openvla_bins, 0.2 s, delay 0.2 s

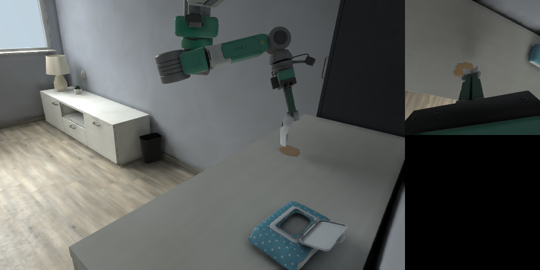R 290 -85 873, 23 97 4, -19 9 -98, 2. Base. Camera 1260, 3 -92 -39

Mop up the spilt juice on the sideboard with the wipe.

122 160 133 128 128 128 4 128 128 128
